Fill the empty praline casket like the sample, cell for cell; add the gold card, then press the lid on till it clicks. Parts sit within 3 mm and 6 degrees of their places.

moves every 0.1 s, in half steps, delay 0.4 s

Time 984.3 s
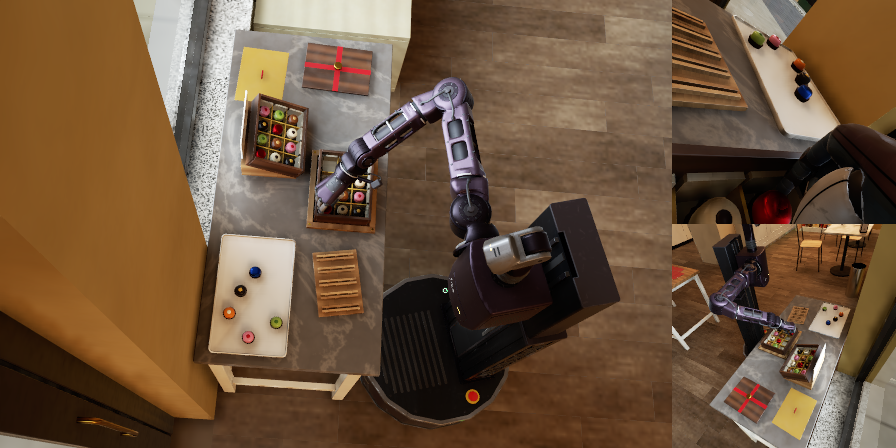C570 R521957433491599490426486435014t513522605i513560605m506537558r492534552l482532547e594887480

R504476499t499487500
R504458499i499504500
R498444486501500502500t500492500m500500502r500500501l500500501
R486440460503500503500t500503500m500500503r500500502
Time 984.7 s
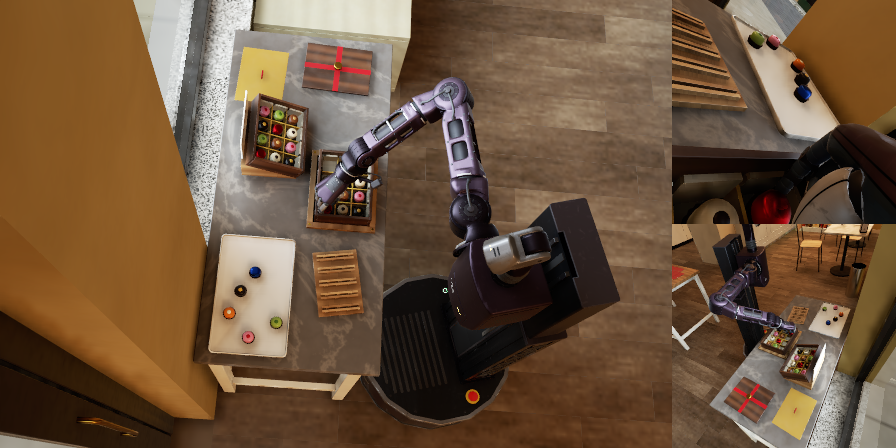C570 R521957433491599490426486435015t514521604i513560605m506537558r492534552l482532547e595887480

R472452429507498504500t500506500
R462474401511498503500t500507500m499500502r500500502l501500501
R456492388512498505500
R454498380512498507500l500500501
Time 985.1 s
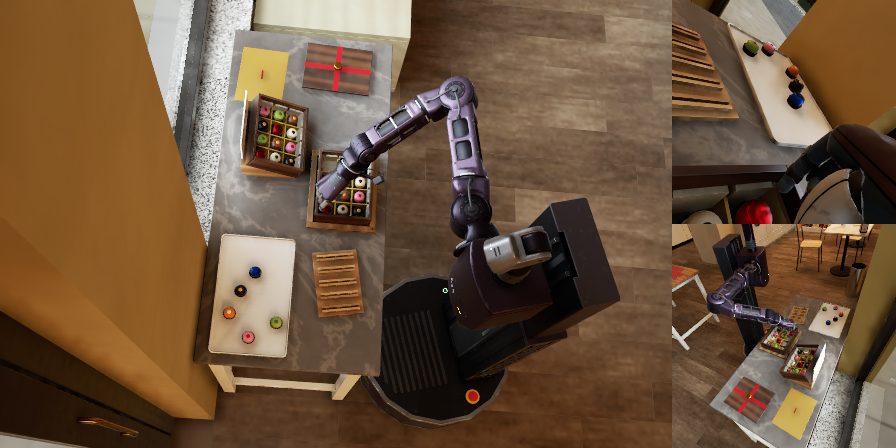C570 R522950433490599490426486435029t513509604i513563605m506537559r492534553l482532547e597886480

R454500380511498507500
R456498382511498507500e375520444
R457500384512498507500l500501501e374512429
R456498382512498507500
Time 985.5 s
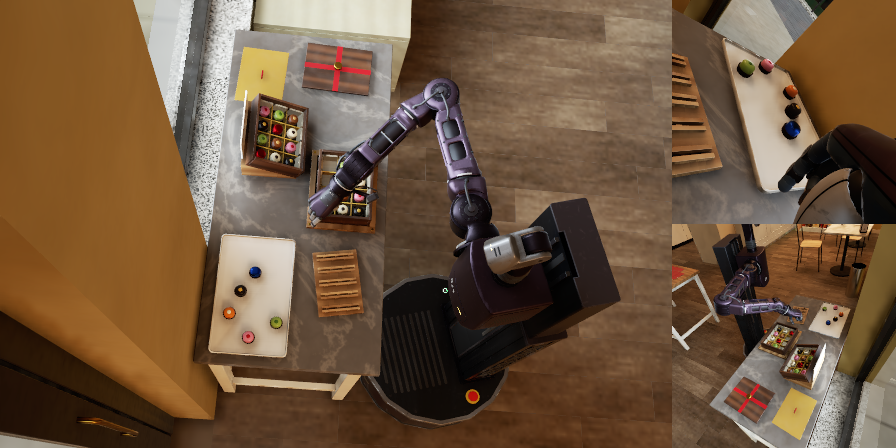C570 R515944417488599496427489433023t513515604i512564605m505537562r492534555l482532549e584887478

R456500382512498507500
R456500382512498507500
R456500382512498507500
R459498383512498507500
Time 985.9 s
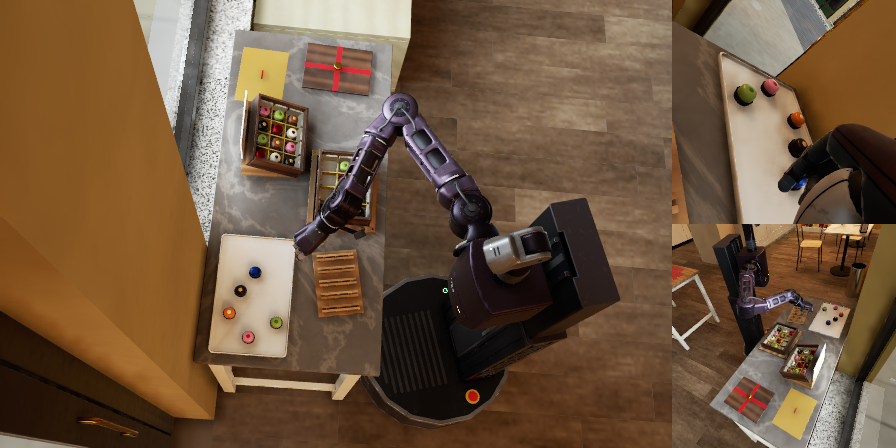C570 R506944394484599504428491431022t513515604i513564605m505537562r492534555l482532550e559891468

R462506394510498505500e438502391
R470520413508498506500
R480538441506498505500
R491548471
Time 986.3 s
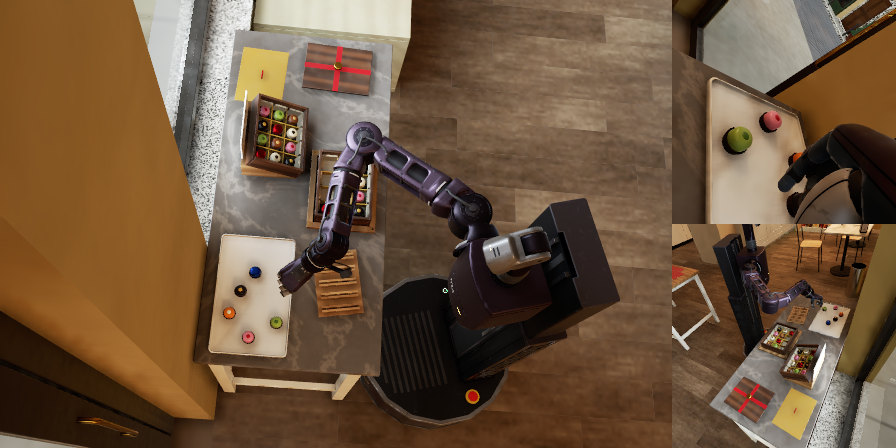C570 R496944371480597512429495429022t513515604i513564605m505537562r492534555l482533550e538894448

R498542492
hold
R504506499
hold
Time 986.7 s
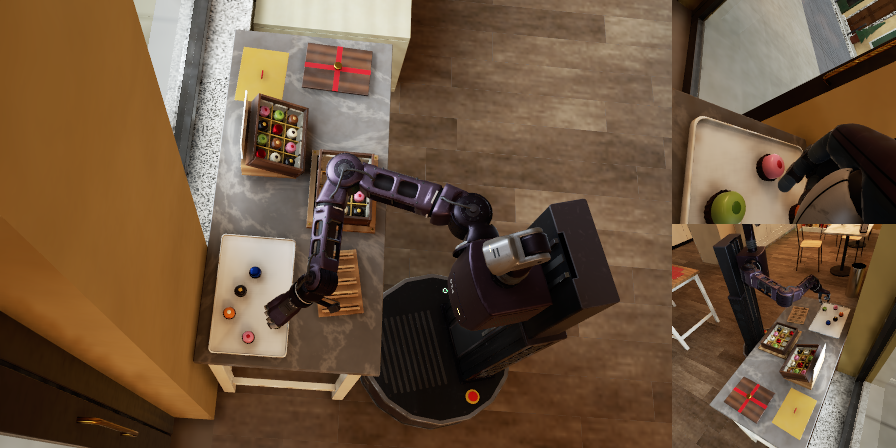C570 R490947354477596518430497428022t513515604i513564605m505537562r492534555l482533550e528896429

R502500499
hold
hold
R502510499
